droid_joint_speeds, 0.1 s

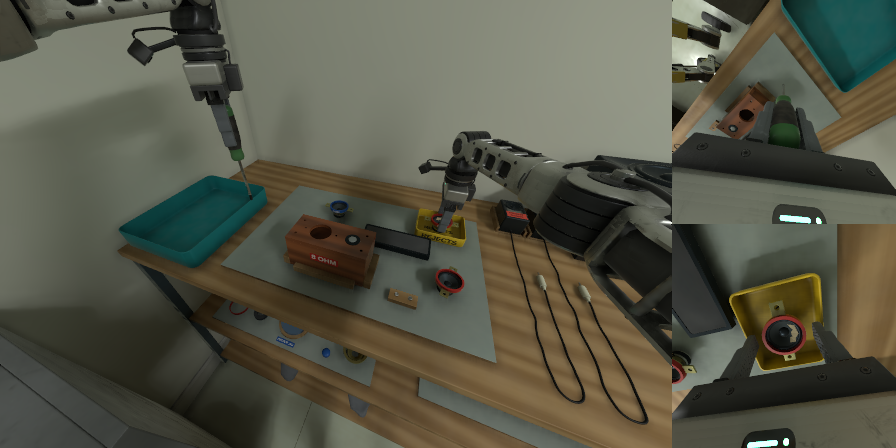R joints 84 19 -88 23 88 -84 -65, 625 -298 895, 0 0 -100, 94 -35 0, 76. L joints 120 21 -114 50 -61 98 128, 567 210 1143, 1 -1 -100, 97 23 1, 29. Torso joints 410. Base. Head 0 40. Camera 125 1 1293, 77 1 -64, 1 -100 0

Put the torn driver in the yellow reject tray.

[0.15, 0.27, 0.03, 0.57, -0.03, -0.19, 0.21, 0.31, 0.00, 0.00, 0.00, -0.01, 0.00, 0.00, -0.01, 1.00, 0.000, 0.000, 0.000, 0.00, 0.00, 0.00]
